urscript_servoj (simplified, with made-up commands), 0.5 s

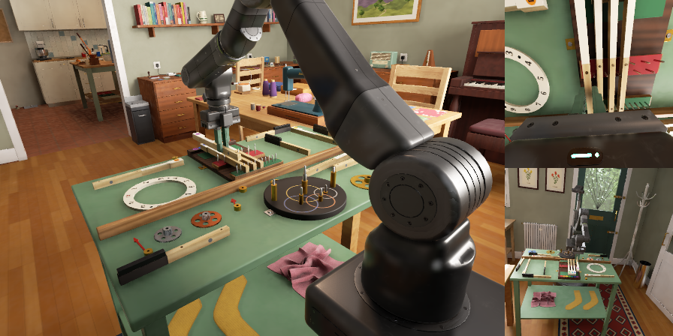R joints -3 54 60 0 67 2, 692 -36 89, 0 0 -100, 1 -100 0, 11. Torso joints 421. Base. Camera -115 415 410, 76 -52 -39, -58 -81 -4
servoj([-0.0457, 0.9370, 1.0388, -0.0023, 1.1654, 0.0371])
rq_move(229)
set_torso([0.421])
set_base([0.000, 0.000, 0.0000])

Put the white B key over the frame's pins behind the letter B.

servoj([-0.0463, 0.9474, 1.0450, 0.0004, 1.1473, 0.0363])
rq_move(254)
set_base([0.000, 0.000, 0.0001])
